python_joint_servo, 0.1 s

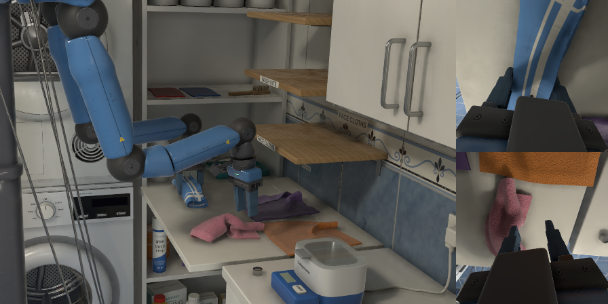R joints -3 10 98 0 -101 -12, 517 -192 97, 11 0 -99, 25 -97 2, 44. L joints -1 6 90 0 -96 88, 479 211 28, 1 0 -100, 100 -5 1, 58. Torso joints 804. Base. Camera -122 -1687 677, 35 90 -25, 94 -35 3
right.servo_j([-0.054, 0.175, 1.705, -0.001, -1.771, -0.204])
right.gripper.move(0.044)
left.servo_j([-0.012, 0.112, 1.574, -0.001, -1.678, 1.533])
left.gripper.move(0.058)
torso.move(0.804)
base.move(0.000, 0.000, 0.000)

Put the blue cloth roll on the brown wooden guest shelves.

left.servo_j([-0.017, 0.111, 1.624, -0.002, -1.728, 1.537])
left.gripper.move(0.055)
